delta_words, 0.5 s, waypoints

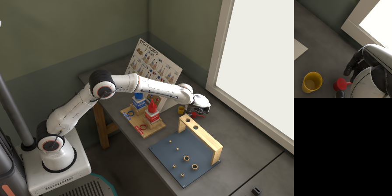R 268 1102 1042, 2 100 2, 79 -3 61, 24, tips 24 35 155, 24 98 156, 9 62 105, -14 57 94, -30 55 85. Base. Camera 1942, -1 68 73, 100 1 0

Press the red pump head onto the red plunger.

R down 17 near 1 close 1t500500499i500501500m500500500r500500500l500500500 B500500500
